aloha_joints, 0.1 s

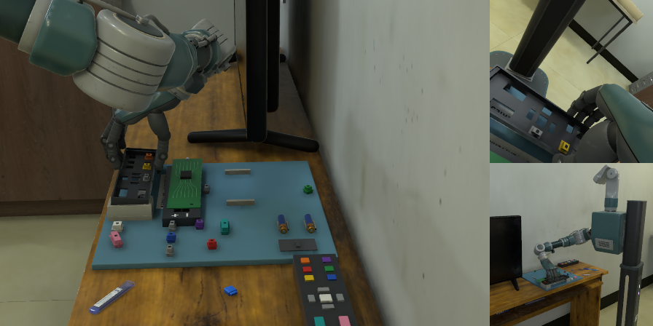R joints 63 12 -86 72 105 -92 -107, 409 63 49, -8 3 -100, -97 25 9, 52, tips 15 13 125, 21 80 125, 4 80 125, -12 80 122, -28 77 109. Torso joints 626. Base. Camera 253 -1047 516, 27 88 -39, 95 -30 -1
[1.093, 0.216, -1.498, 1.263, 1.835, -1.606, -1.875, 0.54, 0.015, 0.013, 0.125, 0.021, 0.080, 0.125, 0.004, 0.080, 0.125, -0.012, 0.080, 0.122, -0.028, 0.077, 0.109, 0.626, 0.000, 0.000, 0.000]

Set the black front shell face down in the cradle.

[1.101, 0.232, -1.522, 1.343, 1.760, -1.550, -1.816, 0.38, 0.015, 0.024, 0.123, 0.021, 0.073, 0.125, 0.004, 0.076, 0.125, -0.012, 0.077, 0.122, -0.027, 0.076, 0.109, 0.626, 0.000, 0.000, 0.000]
